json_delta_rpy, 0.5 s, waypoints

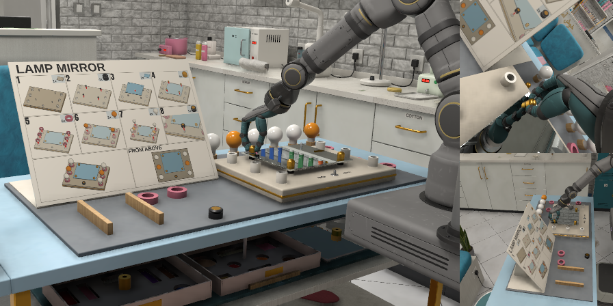R 548 128 911, 0 0 -100, 96 29 0, 10, tips 13 28 104, 20 51 105, 5 51 105. Base. Camera -549 951 1234, 80 -55 -24, -56 -83 4

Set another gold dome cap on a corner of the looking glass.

{"arm": {"position": {"x": -0.4, "y": 0.1, "z": 9.2}, "grip": 0.22, "thumb": {"thumb_x": -0.4, "thumb_y": -3.8, "thumb_z": 0.2}, "index": {"index_x": 0.2, "index_y": 4.3, "index_z": 0.2}, "middle": {"middle_x": 0.0, "middle_y": 4.5, "middle_z": 0.3}}, "base": {"forward": 0.2, "left": -0.2, "turn_left": 0.0}}
